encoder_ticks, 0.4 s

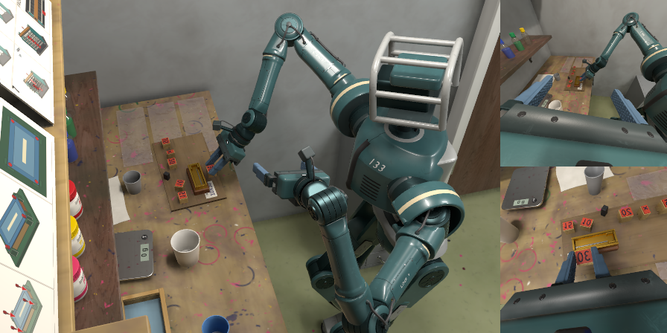R joints -43 128 22 126 -139 38 92, 498 -276 88, 68 4 -73, 7 -100 1, 29. L joints 80 40 -20 105 -66 84 -23, 396 116 453, 17 -92 -36, -96 -7 -27, 110. Torso joints 411. Base. Camera 677 973 1387, -16 -68 -72, -97 25 -1
1560,3501,2300,3477,464,2482,3100,29,2953,2505,1817,3246,1296,3007,1792,110,411,0,0,2048

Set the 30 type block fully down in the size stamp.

1548,3508,2308,3464,465,2476,3102,20,2952,2505,1817,3245,1296,3007,1791,110,411,0,0,2048
